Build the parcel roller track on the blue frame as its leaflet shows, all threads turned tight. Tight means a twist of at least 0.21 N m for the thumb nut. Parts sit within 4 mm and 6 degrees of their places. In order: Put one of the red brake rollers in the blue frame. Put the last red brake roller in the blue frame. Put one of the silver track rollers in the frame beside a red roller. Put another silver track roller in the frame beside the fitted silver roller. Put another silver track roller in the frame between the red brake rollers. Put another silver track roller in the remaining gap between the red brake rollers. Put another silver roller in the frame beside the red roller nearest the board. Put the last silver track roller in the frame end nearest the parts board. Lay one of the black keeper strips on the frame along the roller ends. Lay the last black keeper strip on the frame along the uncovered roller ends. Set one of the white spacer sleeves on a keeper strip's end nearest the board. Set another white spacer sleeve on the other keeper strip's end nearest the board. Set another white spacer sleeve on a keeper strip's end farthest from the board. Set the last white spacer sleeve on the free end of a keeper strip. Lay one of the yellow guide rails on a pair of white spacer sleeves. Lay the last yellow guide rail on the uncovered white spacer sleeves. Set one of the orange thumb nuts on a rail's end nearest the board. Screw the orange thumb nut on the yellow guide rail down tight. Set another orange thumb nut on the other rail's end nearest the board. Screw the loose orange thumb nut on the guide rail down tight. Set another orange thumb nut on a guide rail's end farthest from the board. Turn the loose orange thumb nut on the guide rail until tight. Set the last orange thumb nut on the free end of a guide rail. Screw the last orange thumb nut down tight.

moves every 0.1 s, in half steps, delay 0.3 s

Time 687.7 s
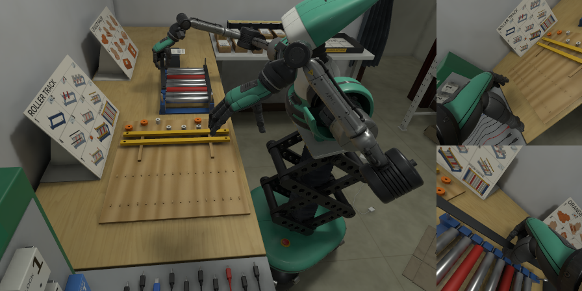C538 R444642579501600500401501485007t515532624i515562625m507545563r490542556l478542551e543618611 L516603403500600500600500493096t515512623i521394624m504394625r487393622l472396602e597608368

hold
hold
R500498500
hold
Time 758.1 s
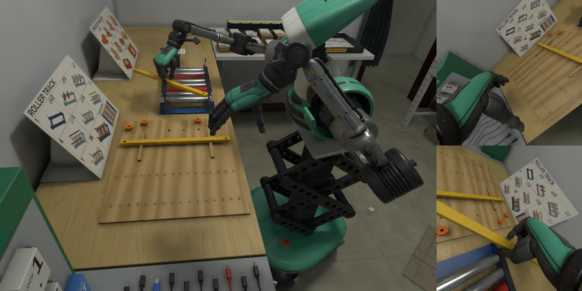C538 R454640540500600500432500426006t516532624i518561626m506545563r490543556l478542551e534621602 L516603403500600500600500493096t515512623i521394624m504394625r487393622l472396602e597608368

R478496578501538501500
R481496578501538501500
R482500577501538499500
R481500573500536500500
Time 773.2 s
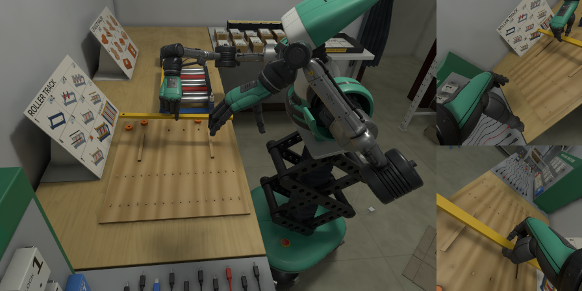C538 R471643483499600500500500400006t515532624i515561625m507544566r491541558l479540552e515624568 L516603403500600500600500493096t515512623i521394624m504394625r487393622l472396602e597608368

R525498595501538499500
R524498594501538499500m500501499r500502499
R524496594501538499500
R524498594501538499500
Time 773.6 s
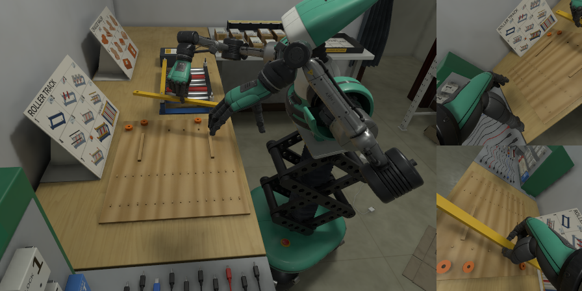C538 R476640504499600500473500404006t515532624i515561625m507545563r490542557l478541551e523623589 L516603403500600500600500493096t515512623i521394624m504394625r487393622l472396602e597608368

R524498594500538500500
R524496594500538500500
R524496594501536499500
R524498594501536499500
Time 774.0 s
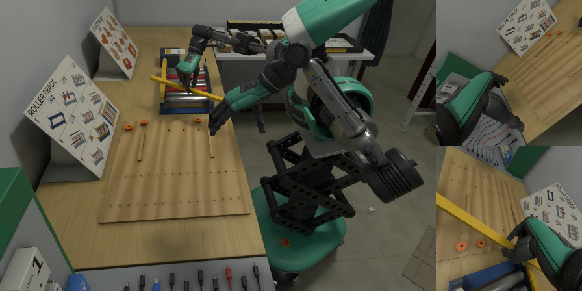C538 R481640524500600500446500416007t515532624i515561625m507545563r490543556l478541551e538623606 L516603403500600500600500493096t515512623i521394624m504394625r487393622l472396602e597608368

R524498594501538499500
R525496595501538499500
R525496595501538499500
R524496594500538500500
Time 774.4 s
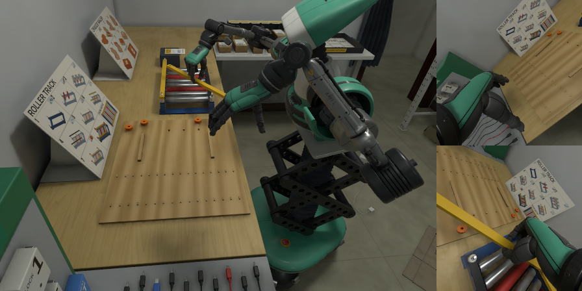C538 R486640545500600500425500434007t515532624i515561625m507545563r490543556l478541551e557618618 L516603403500600500600500493096t515512623i521394624m504394625r487393622l472396602e597608368

R524498594501538501500e589472507
R524500591503536500500
R522500584501534499500
R521504574501530499500
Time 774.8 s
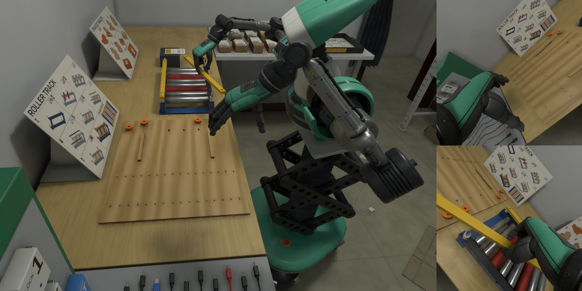C538 R491640565500600499409500459007t515532624i515561625m507545563r490543556l478541551e578610624 L516603403500600500600500493096t515512623i521394624m504394625r487393622l472396602e597608368

R516508562500524500500
R513512545500518500500
R508514529501512499500
R505512515501506499500
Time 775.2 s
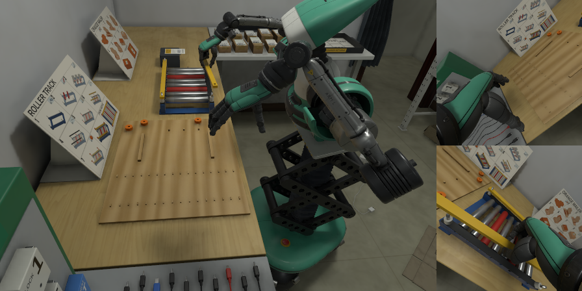C538 R496641582500600500402500482007t515532624i515561625m507545563r490543556l478541551e594605623 L516603403500600500600500493096t515512623i521394624m504394625r487393622l472396602e597608368

R502506504
R500500500
R500498500501500501500
hold
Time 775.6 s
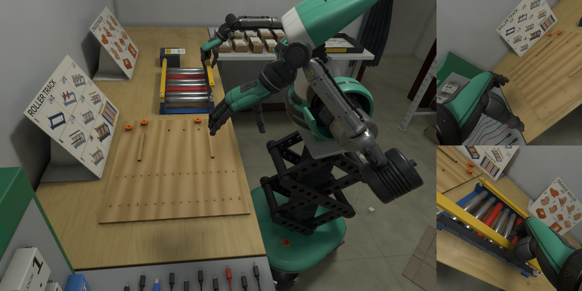C538 R497644588500600500401500490007t515532624i515561625m507545563r490543556l478541551e600603622 L516603403500600500600500493096t515512623i521394624m504394625r487393622l472396602e597608368

hold
hold
hold
R500508500
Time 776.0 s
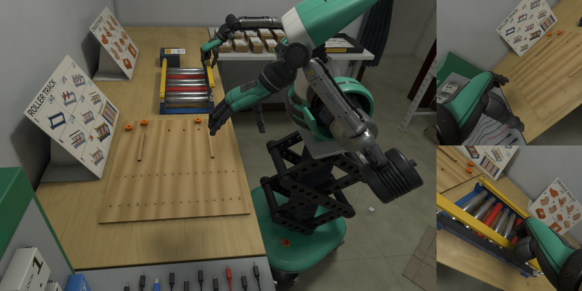C538 R497644588500600500401500490007t515532624i515561625m507545563r490543556l478541551e600603622 L516603403500600500600500493096t515512623i521394624m504394625r487393622l472396602e597608368

R501518501
R501520501t501519493i504480492l500501500
R500518500
R500514500
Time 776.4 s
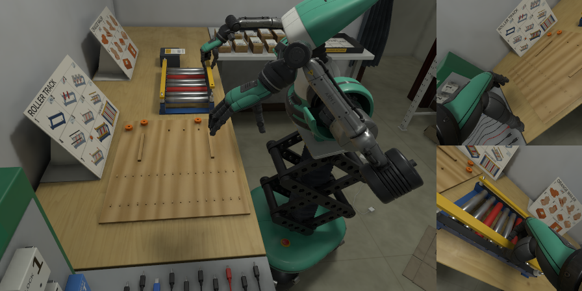C538 R497646588500600500401500490007t515532624i515561625m507545563r490543556l478541551e600603622 L516603403500600500600500493096t515512623i521394624m504394625r487393622l472396602e597608368

R500510500
R500508500
R500508500
R500508500t505519494
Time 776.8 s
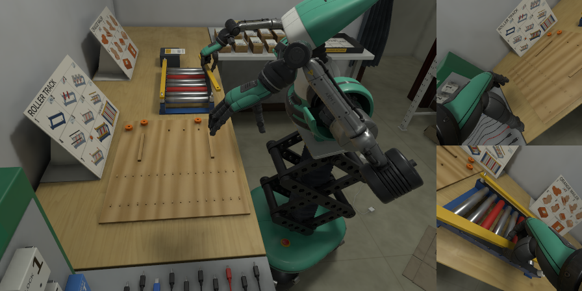C538 R497650588500600500401500490006t514532624i518561625m507545563r490543556l478542551e600602622 L516603403500600500600500493096t515512623i521394624m504394625r487393622l472396602e597608368

R500506500
hold
R503500500
hold
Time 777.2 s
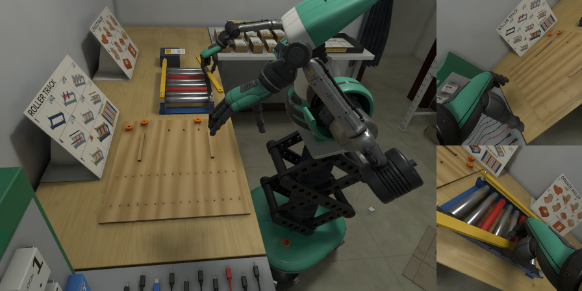C538 R497652588500600500401500490006t513532624i518561625m507545563r490543556l478542551e600602622 L516603403500600500600500493096t515512623i521394624m504394625r487393622l472396602e597608368

hold
Rt505520493
hold
hold
